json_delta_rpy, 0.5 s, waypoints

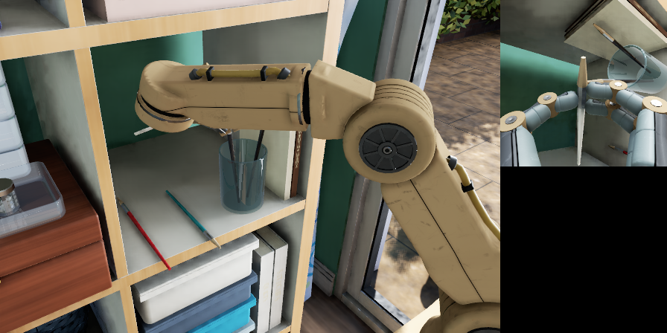R 117 -415 248, -67 -62 -40, -10 62 -78, 5, tips 0 -12 107, 10 9 108, -10 7 109. Camera 440 102 514, -50 -69 -53, -82 57 3

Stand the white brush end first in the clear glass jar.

{"arm": {"position": {"x": -54.6, "y": -26.1, "z": 46.7}, "rotation": {"roll": 9.0, "pitch": 29.4, "yaw": 17.8}, "grip": 0.03, "thumb": {"thumb_x": 0.0, "thumb_y": 1.3, "thumb_z": -0.6}, "index": {"index_x": 0.0, "index_y": -0.7, "index_z": -0.2}, "middle": {"middle_x": 0.0, "middle_y": -1.6, "middle_z": -1.0}}}
